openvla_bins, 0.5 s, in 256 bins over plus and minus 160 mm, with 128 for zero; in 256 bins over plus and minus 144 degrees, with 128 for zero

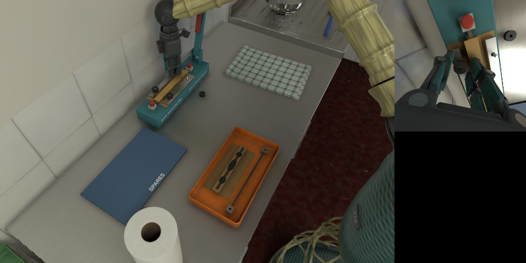R -95 -248 1141, 1 62 78, 39 72 -57, 33. Base. Camera 832, -1 -62 -78

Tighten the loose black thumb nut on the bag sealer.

128 128 128 128 109 103 31 128 128 128
